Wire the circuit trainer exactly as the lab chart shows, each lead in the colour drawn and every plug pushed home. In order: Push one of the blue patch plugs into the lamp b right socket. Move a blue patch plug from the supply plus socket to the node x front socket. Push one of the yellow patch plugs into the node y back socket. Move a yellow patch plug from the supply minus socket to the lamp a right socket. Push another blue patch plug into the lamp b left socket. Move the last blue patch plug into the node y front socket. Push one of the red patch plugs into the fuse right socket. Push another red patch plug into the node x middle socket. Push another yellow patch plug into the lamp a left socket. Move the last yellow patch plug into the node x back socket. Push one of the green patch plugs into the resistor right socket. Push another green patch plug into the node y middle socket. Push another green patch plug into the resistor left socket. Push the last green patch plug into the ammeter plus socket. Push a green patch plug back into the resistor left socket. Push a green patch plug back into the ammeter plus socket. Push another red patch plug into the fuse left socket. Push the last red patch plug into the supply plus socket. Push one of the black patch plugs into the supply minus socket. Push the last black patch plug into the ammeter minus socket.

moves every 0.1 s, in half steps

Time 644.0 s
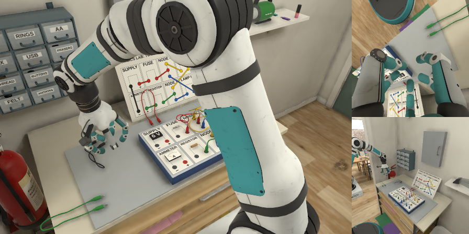C539 R451644393519598509440504580036t500474632i533489646m515521632r485521632l467489647e509531334

R447534467489432491500
R452546470487432489500
R460558476487432489500
R468568482487432489500
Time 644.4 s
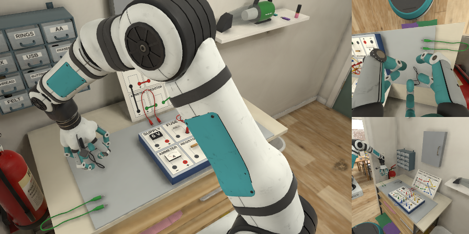C539 R440654387522597510410517539036t500474632i533489646m515521632r485521632l467489647e498537335

R477580486487432489500
R482588486485432490500
R484596488485434490500
R482598488487436491500
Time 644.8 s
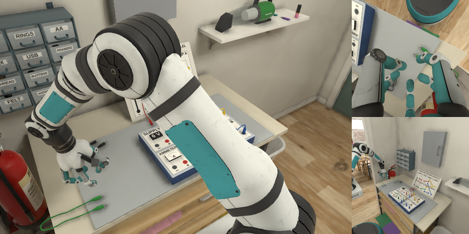C539 R435673384525596511404526489036t500474632i533489646m515521632r485521632l467489647e487547339

R484594488490446492500
R487582489490460494500
R490568492495478497500
R492552494
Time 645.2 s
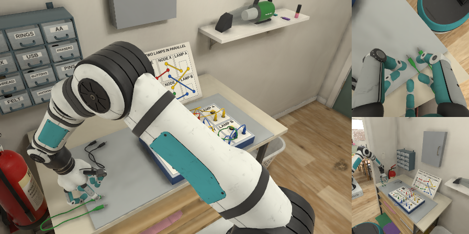C539 R432690382527596512413529460036t500474632i533489646m515521632r485521632l467489647e478558341

R496528495
R501508498500500500500
hold
hold
